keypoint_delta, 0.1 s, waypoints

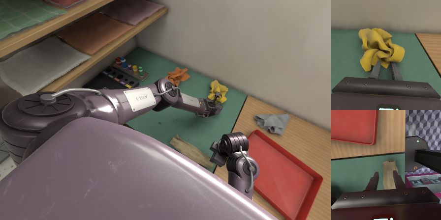R 231 647 130, 1 100 0, -57 0 -82, 40. L 334 734 491, 51 57 64, 78 0 -63, 28. Base. Head 35 59. Camera 749, 0 86 51, 100 0 0

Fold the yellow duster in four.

R501501502498500499499499499 L501501502500501500500501500 B500499500
